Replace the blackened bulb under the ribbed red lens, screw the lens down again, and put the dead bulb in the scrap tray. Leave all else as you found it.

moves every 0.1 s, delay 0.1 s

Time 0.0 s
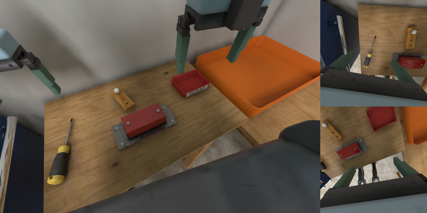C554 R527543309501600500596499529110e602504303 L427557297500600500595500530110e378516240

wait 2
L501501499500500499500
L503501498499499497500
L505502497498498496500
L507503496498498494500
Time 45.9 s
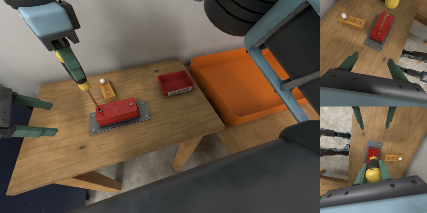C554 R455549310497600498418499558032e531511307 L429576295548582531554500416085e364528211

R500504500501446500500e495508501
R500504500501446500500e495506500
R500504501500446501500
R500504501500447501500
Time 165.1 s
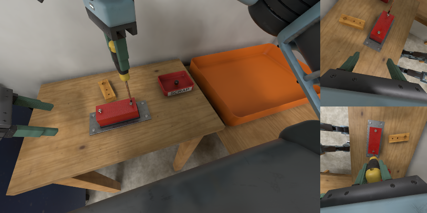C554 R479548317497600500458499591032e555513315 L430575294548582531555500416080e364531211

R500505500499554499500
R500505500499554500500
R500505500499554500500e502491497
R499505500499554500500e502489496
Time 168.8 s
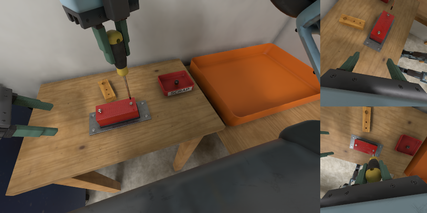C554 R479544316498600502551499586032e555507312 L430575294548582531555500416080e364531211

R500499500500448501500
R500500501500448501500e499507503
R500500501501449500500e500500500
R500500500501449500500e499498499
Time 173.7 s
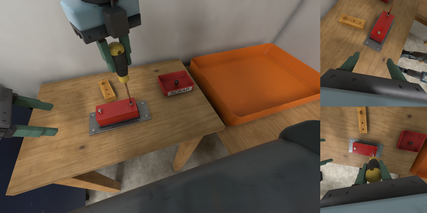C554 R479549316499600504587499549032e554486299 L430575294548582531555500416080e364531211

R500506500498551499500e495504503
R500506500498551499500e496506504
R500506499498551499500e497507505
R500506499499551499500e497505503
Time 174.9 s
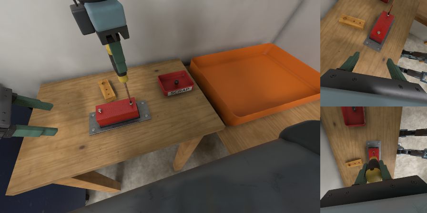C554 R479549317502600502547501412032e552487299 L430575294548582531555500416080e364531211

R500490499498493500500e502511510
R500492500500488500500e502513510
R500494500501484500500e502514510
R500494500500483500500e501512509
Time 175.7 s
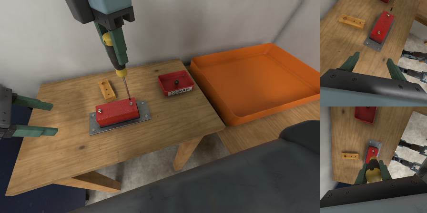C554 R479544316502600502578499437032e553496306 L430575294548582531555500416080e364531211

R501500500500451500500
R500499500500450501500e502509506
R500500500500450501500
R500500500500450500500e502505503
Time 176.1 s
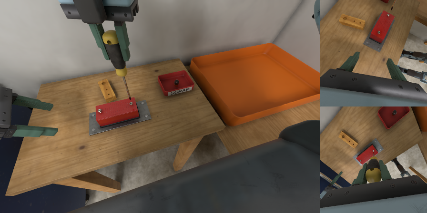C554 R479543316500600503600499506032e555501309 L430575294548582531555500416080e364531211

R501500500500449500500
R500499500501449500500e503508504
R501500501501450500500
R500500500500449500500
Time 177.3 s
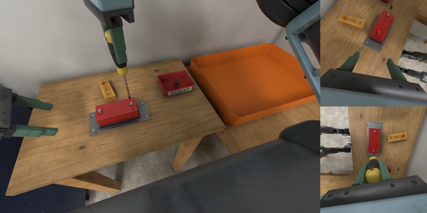C554 R479544316497600499429499571032e554510313 L430575294548582531555500416080e364531211

R499501500500450500500e499497498
R499499500501449501500e498498499
R500499499501449501500e497500500
R500500500500449500500e498496498
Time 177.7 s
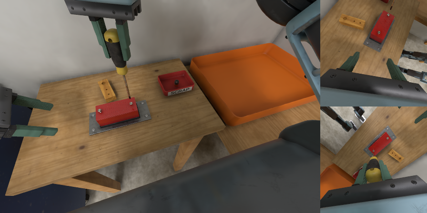C554 R479543316499600498400499502032e553510313 L430575294548582531555500416080e364531211

R500501500500449500500e498496498
R499500500500450500500e498494497
R500500500501449500500e498496498
R500499500501452501500
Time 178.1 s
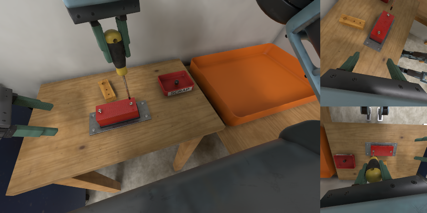C554 R479544316502600498426499432032e552508312 L430575294548582531555500416080e364531211

R500503500500471501500
R500507500499490500500
R500506500
R500504500e501500500
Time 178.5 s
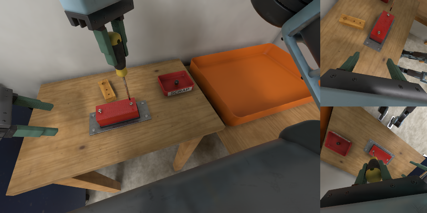C554 R479546316502600498455499411032e552510313 L430576294548582531555500416080e364531211

R500503500e502497499
Re501500500
hold
R500500500
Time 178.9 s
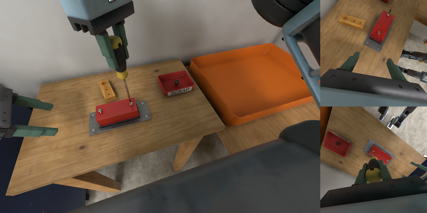C554 R479547316502600498455499411032e552510313 L430575294548582531555500416080e364531211

hold
hold
R500503500
R500505500
R500505500
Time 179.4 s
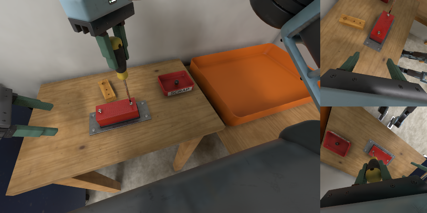C554 R479548316502600498455499411032e552511313 L430575294548582531555500416080e364531211

R500504501500501500500
R500503501500507499500
R500501500500517499500
R500500499500532500500e504493498
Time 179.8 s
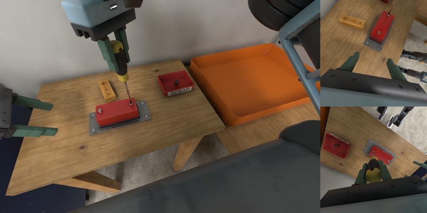C554 R479549317502600497444499417032e552511313 L430575294548582531555500416080e364531211

R501500500500546500500
R501500500500552500500e506490497
R500500500499553499500
R500500499500553499500e505488495
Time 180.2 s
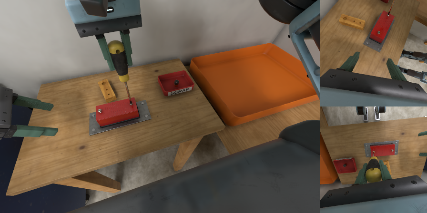C554 R479549317500600497403499476032e555508312 L430576294548582531555500416080e364531211

R500501499500552499500
R500501500500553500500e505488495
R501502500499553500500
R500502500500553500500e504488494
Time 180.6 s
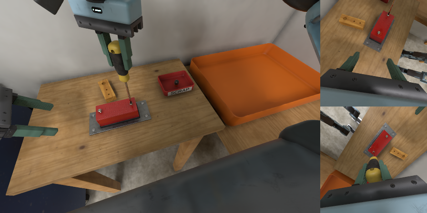C554 R479549317497600498415498553032e557502310 L430575294548582531555500416080e364531211

R500503500500553499500
R500504500500553499500e500486492
R500504500500553499500e500485491
R500505500500553499500e498486491
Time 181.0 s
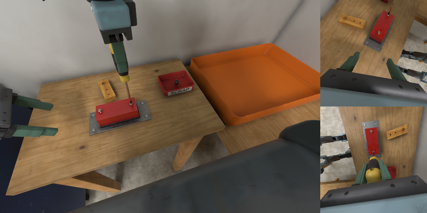C554 R479549317496600501479498598032e558496307 L430575294548582531555500416080e364531211

R500506500500552499500e497486490
R500506500499552499500e495486489
R500506500499553499500e494486489
R500506499500552498500e492487489
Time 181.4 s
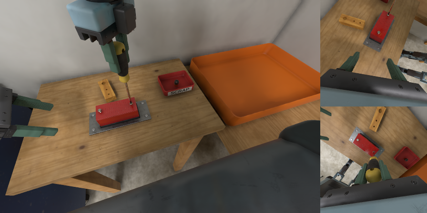C554 R479549317497600503555499583032e556489302 L430575294548582531555500416080e364531211

R500506499500551498500e493495495
R500506500499551499500e495501500
R500505500499550499500e495503502
R500505500499550499500e496506504
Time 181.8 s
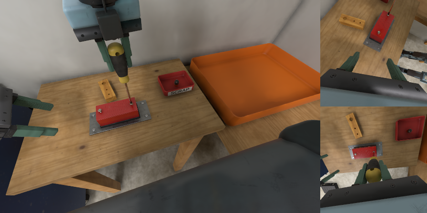C554 R479549316500600504598500522032e554488300 L430575294548582531555500416080e364531211

R500505500499551499500e497510507
R500505500499551499500e497510507
R501505500499550499500e497506504
R501505500499550499500e497506504
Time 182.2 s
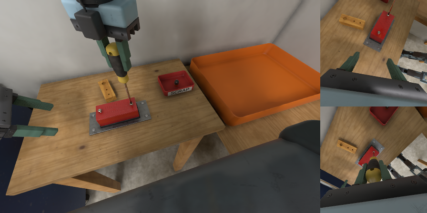C554 R479549316502600503585500448032e553490302 L430575294548582531555500416080e364531211

R501505500499552499500
R500505500499539499500
R500505499499518499500
hold
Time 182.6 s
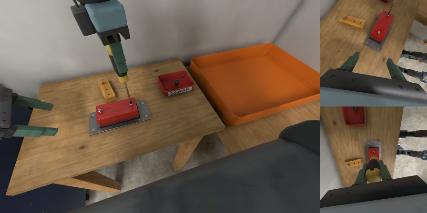C554 R479549317503600502546500411032e553490301 L430575294548582531555500416080e364531211

hold
R500504500
R500500500
R500495500499495500500e501506505
R500494499500476500500e503513510
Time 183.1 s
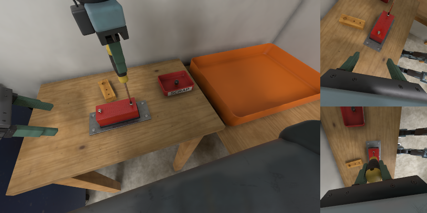C554 R479549317503600501546500411032e553491302 L430575294548582531555500416080e364531211

R501496500500457500500e503515511
R501499500500448500500e504513510
R500499500500447500500
R500500500500447500500
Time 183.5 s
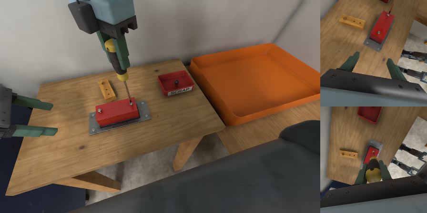C554 R479548316502600503590499456032e554497307 L430575294548582531555500416080e364531211

R501500500500446501500e504511507
R501499500500446501500
R501499500500446500500
R500500500500448500500e502509505
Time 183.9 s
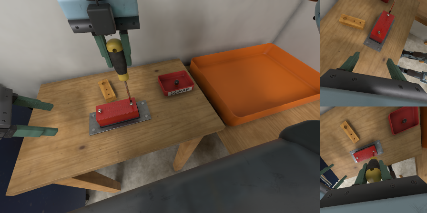C554 R479548316500600503594499535032e556502310 L430575294548582531555500416080e364531211

R500500501500448500500e503504502
R500500500501448500500
R500500500501447501500e501512506
R500500501500446501500
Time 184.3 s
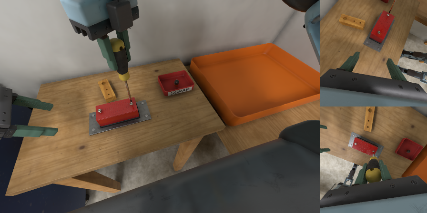C554 R479548316498600502541499591032e556506312 L430575294548582531555500416080e364531211

R501500501500446500500e499509504
R500500501501446500500
R500499500501446500500
R500500500500446500500e496509503
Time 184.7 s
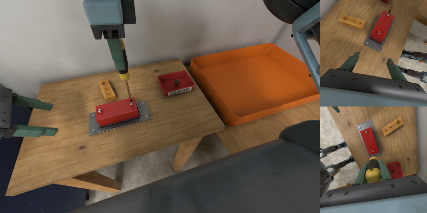C554 R479548317497600500462499592032e556511314 L430575294548582531555500416080e364531211

R500500500500446500500
R500499500501446501500
R500500500501446500500e494508502
R499500500500447500500
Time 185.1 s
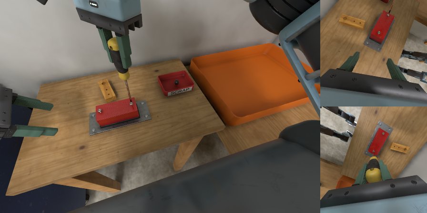C554 R479548317498600498407499535032e554515315 L430575294548582531555500416080e364531211

R499500500500447500500e495506501
R500500500501446501500e499498499
R500500500501449501500e501490497
R500504500500473500500e503487496
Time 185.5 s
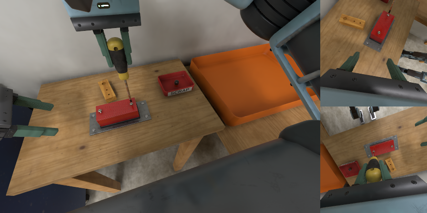C554 R479548316500600497410499457032e553514315 L430576294548582531555500416080e364531211

R499507499500503500500e504489497
R500507500500528500500e504489497
R501503501500544500500e505490497
R501502501500551500500
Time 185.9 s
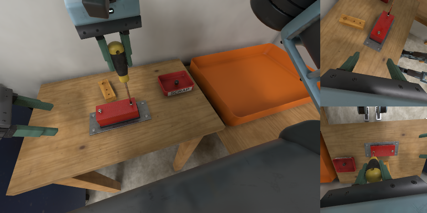C554 R479550317500600497405499470032e555510313 L430575294548582531555500416080e364531211

R500502500500553499500e504491497
R500502500499553499500
R500502500500552499500
R500502500500552499500
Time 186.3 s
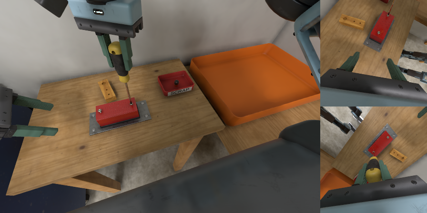C554 R479550317497600498411499546032e556506312 L430576294548582531555500416080e364531211

R500502500500551499500
R501502500500551499500e502490495
R501502500500550499500e502487493
R500502500500534499500
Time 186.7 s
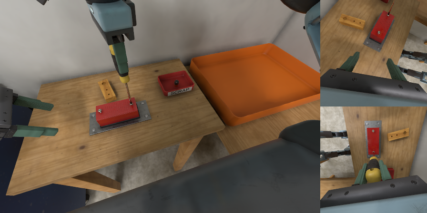C554 R479550316496600500469499595032e557502310 L430575294548582531555500416080e364531211

R500502500500513499500
hold
hold
R500503500500519499500
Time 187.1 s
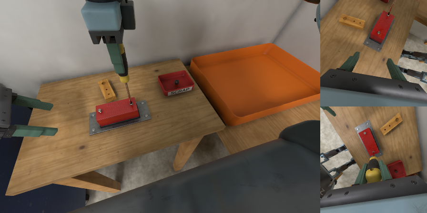C554 R479549316497600501490499600032e557501309 L430575294548582531555500416080e364531211

R500504500500538499500e499491495
R500504500500545499500e498486492
R500504500499543499500e498489493
R500504500499527499500e498494496
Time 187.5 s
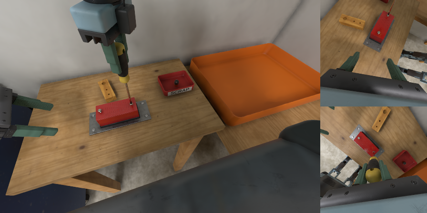C554 R479550317497600502542499591032e557496307 L430575294548582531555500416080e364531211

R500504500500509499500
hold
hold
R500504500500519500500e499505503
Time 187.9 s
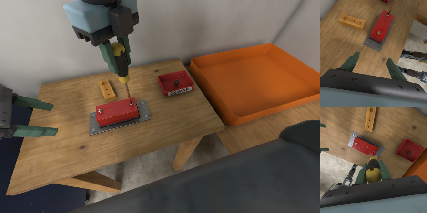C554 R479550317498600503557499582032e557495306 L430576294548582531555500416080e364531211

R500504500499538499500e498503501
R499504500499545499500e496500499
R499504499500543499500e497502501
R500504499500527500500
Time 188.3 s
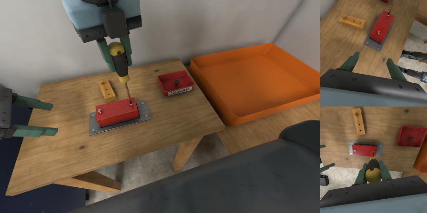C554 R479549317499600503591499542032e555495306 L430575294548582531555500416080e364531211

hold
R500504500499501500500
hold
R499504500500503499500
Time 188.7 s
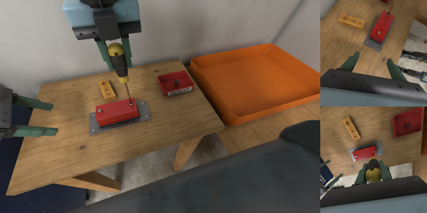C554 R479550317499600503596500527032e555496306 L430576294548582531555500416080e364531211

R499504500500518500500
R500504500499536500500e498504502
R499504500499544500500e497501500
R499504500499542500500e497499499
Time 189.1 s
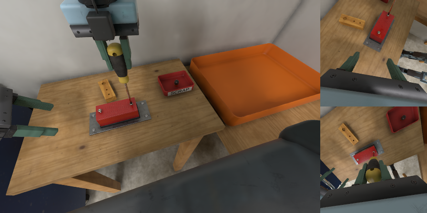C554 R479549317501600503600500490032e554495306 L430575294548582531555500416080e364531211

R499504500500527500500e498502501
Re499503502
hold
hold
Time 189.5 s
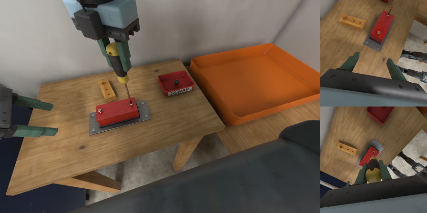C554 R479550317502600503591500459032e554495306 L430575294548582531555500416080e364531211

R499504500499519500500
R499504500499538500500e498504502
R499504500500545500500e498501500
R499504500500543500500e498496497
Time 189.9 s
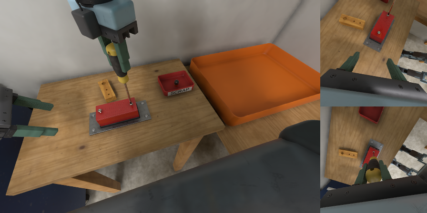C554 R479549317503600502570500429032e553495305 L430575294548582531555500416080e364531211

R499504500500527500500e499496497
hold
hold
hold
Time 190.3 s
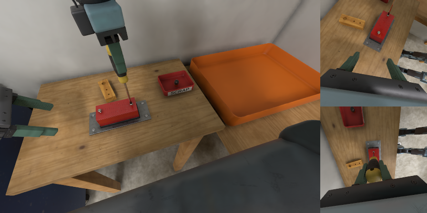C554 R479549317503600501543500410032e553493304 L430575294548582531555500416080e364531211

R499504500499517500500
R499504500499531500500
R499504500500523500500
hold
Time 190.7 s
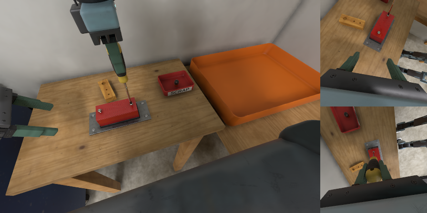C554 R479549317503600500517500401032e552492303 L430575294548582531555500416080e364531211

R500504500500501501500
hold
R499504500
R499503500
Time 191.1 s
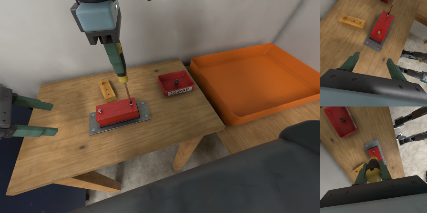C554 R479549317503600500513500401032e553492303 L430575294548582531555500416080e364531211

R499499500
R499495500500495500500
R499494500500477500500e500501501
R500497499500457501500e502506505
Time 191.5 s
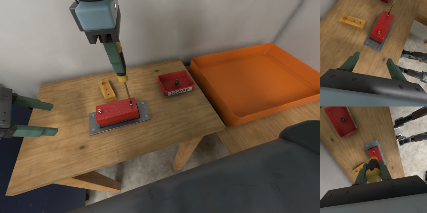C554 R479548317503600500520500402032e553492303 L430575294548582531555500416080e364531211

R501499500500448501500
R501500500500446500500
R500500500500446500500e502512508
R500500500500446500500
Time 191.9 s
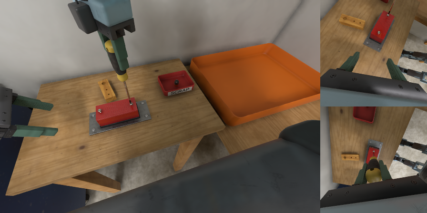C554 R479548316502600502583500444032e554498307 L430575294548582531555500416080e364531211

R501499499500446500500e503510506
R501500500500446500500
R501499500500447501500
R500500500500447501500e503511506
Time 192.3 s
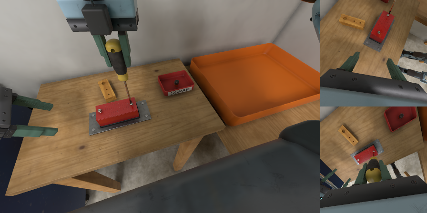C554 R479548316500600503597499522032e555503310 L430575294548582531555500416080e364531211

R501500500501446500500
R501499500501446500500
R500500501500446500500e501511505
R500500501500446500500
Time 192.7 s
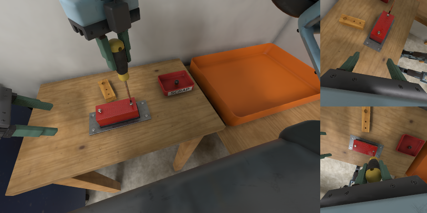C554 R479548316498600502551499586032e556508313 L430575294548582531555500416080e364531211

R500500500500446500500e499510504
R500500500501446500500
R500499501501446501500e499509503
R501500501500446500500
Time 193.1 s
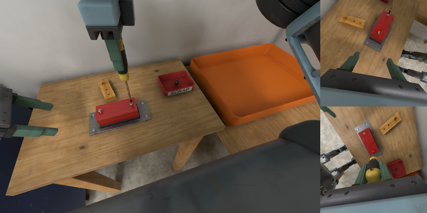C554 R479548316497600500472499596032e555512314 L430575294548582531555500416080e364531211

R500500501500447500500
R500500500500446500500e497508502
R500500500501446501500
R499500500501446501500e497502500
